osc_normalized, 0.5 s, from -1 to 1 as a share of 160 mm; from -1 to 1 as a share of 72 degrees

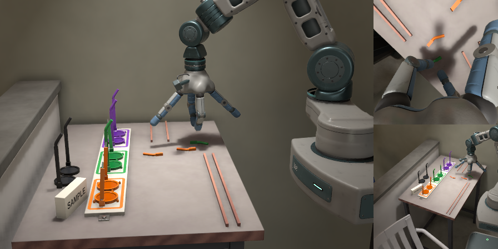R 323 -365 65, -2 0 -100, 2 -100 0, 18, tips 0 -19 157, 124 0 138, 0 18 157, -124 0 138. Base. Camera 657 936 494, -22 -93 -31, -97 23 0

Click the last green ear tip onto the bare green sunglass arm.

[-0.078, -0.003, -0.035, 0.001, -0.011, -0.110, 0.78, 0.000, 0.000, 0.000, 0.000, 0.000, 0.000, 0.000, 0.000, 0.000, 0.000, 0.000, 0.000, 0.000, 0.000, 0.000]
